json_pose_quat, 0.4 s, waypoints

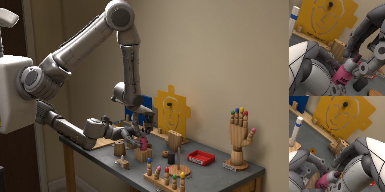R 423 -461 949, 0 0 -100, 95 -32 0, 34, tips 14 25 134, 26 76 136, 7 76 135, -11 43 71. L 423 -455 893, -7 -90 -43, -100 8 0, 24, tips 15 -29 134, 25 -70 135, 6 -70 135, -11 -47 60. Base. Camera -908 -1233 1521, 84 48 -25, 49 -87 -2
{"right": {"position": [0.423, -0.461, 0.949], "rotation": [0.002, 0.814, 0.581, 0.001], "gripper": 0.034, "thumb": [0.014, 0.025, 0.134], "index": [0.026, 0.076, 0.136], "middle": [0.007, 0.076, 0.135], "ring": [-0.011, 0.043, 0.071]}, "left": {"position": [0.423, -0.455, 0.893], "rotation": [0.394, 0.572, -0.621, 0.364], "gripper": 0.024, "thumb": [0.015, -0.029, 0.134], "index": [0.025, -0.070, 0.135], "middle": [0.006, -0.070, 0.135], "ring": [-0.011, -0.047, 0.060]}, "base": [0.000, 0.000, 0.000]}

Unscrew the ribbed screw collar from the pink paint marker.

{"right": {"rotation": [-0.001, 0.812, 0.584, 0.002], "gripper": 0.024, "thumb": [0.015, 0.030, 0.134], "index": [0.026, 0.070, 0.136], "middle": [0.007, 0.071, 0.135]}, "left": {"position": [0.422, -0.455, 0.893], "rotation": [0.393, 0.573, -0.620, 0.364], "gripper": 0.010, "thumb": [0.016, -0.074, 0.113], "index": [0.022, -0.045, 0.125], "middle": [0.005, -0.048, 0.126]}, "base": [0.001, 0.000, 0.001]}
